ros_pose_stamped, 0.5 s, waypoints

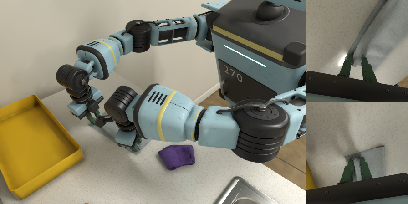R 629 -198 932, -17 -8 -98, -89 -42 19, 17. L 542 -16 931, -17 -9 -98, -69 -70 19, 25. Base. Camera 694 385 1463, -36 -68 -64, -88 47 0
right_pose: {position: {x: 0.6293, y: -0.1977, z: 0.9318}, orientation: {x: 0.841, y: -0.534, z: -0.051, w: 0.078}}
right_gripper: {position: 0.0168}
left_pose: {position: {x: 0.5418, y: -0.0163, z: 0.9310}, orientation: {x: 0.919, y: -0.382, z: -0.063, w: 0.076}}
left_gripper: {position: 0.0253}
base: {forward: 0.0000, left: 0.0000, turn_left: 0.000}

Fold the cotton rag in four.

right_pose: {position: {x: 0.6657, y: -0.1803, z: 0.9340}, orientation: {x: 0.844, y: -0.536, z: 0.003, w: -0.005}}
right_gripper: {position: 0.0259}
left_pose: {position: {x: 0.5728, y: -0.0006, z: 0.9430}, orientation: {x: 0.923, y: -0.384, z: 0.003, w: -0.002}}
left_gripper: {position: 0.0260}
base: {forward: 0.0000, left: -0.0004, turn_left: 0.000}
